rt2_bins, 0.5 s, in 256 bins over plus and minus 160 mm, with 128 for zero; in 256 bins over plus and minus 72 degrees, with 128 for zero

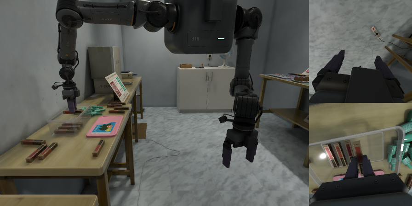R -197 -669 89, 0 0 -100, -97 24 0, 18. L 390 -38 14, 0 0 -100, 0 -100 0, 94. Base. Camera 836 -485 408, -92 27 -29, 28 96 -1

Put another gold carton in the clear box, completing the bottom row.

0 128 128 84 128 128 128 222 128 128 128 128 128 128 0 128 128 128
